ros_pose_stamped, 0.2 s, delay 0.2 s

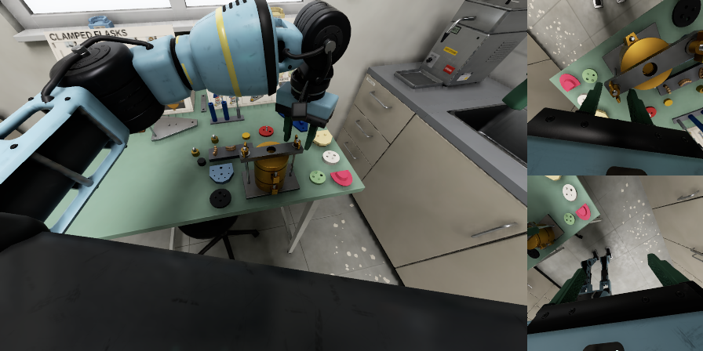R 395 -308 1233, 0 0 -100, 0 -100 0, 110. L 504 -27 1041, 0 0 -100, 41 91 0, 45. Base. Head 8 54. Camera 169 10 1339, 58 8 -81, 14 -99 0
right_pose: {position: {x: 0.3945, y: -0.3085, z: 1.2335}, orientation: {x: -1.000, y: 0.000, z: 0.000, w: 0.001}}
right_gripper: {position: 0.1100}
left_pose: {position: {x: 0.5038, y: -0.0271, z: 1.0408}, orientation: {x: 0.207, y: 0.978, z: -0.001, w: 0.002}}
left_gripper: {position: 0.0450}
base: {forward: 0.0000, left: 0.0000, turn_left: 0.000}
head: {pan: 0.141, tilt: 0.941}

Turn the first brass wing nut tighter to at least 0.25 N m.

right_pose: {position: {x: 0.3946, y: -0.3085, z: 1.2334}, orientation: {x: -1.000, y: 0.000, z: 0.000, w: 0.001}}
left_pose: {position: {x: 0.5038, y: -0.0271, z: 1.0408}, orientation: {x: -0.145, y: 0.989, z: -0.002, w: -0.001}}
base: {forward: -0.0001, left: 0.0000, turn_left: 0.000}
head: {pan: 0.138, tilt: 0.940}
